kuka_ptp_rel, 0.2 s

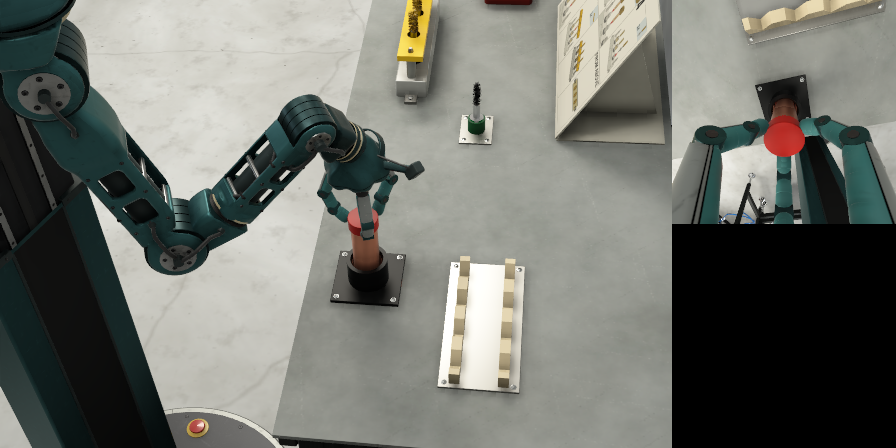R joints -43 11 123 17 -95 160, 333 281 141, 2 1 -100, -34 -94 -2, 41, tips 0 -29 151, 25 15 151, -25 14 151. Torso joints 759. Base. Camera 981 -691 1308, -41 57 -71, 86 51 -8

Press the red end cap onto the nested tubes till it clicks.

PTP_REL {A1 -0.06, A2 0.53, A3 1.81, A4 0.01, A5 -2.10, A6 0.67}
GRIP(26.5)
SET_thumb({thumb_x 0.0, thumb_y 1.0, thumb_z -0.6})
SET_index({index_x -1.0, index_y -0.5, index_z -1.0})
SET_middle({middle_x 1.1, middle_y -0.5, middle_z -0.6})
